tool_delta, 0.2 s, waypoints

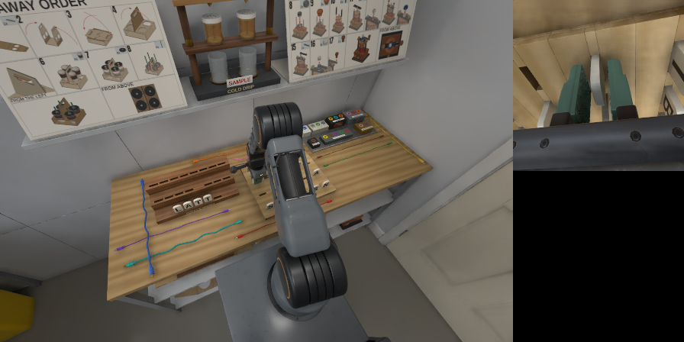R -1 762 556, -1 100 0, -40 0 92, 21. Base. Camera 804, 0 79 62, 100 0 0

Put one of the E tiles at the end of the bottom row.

R500500500500500500479 B500500500
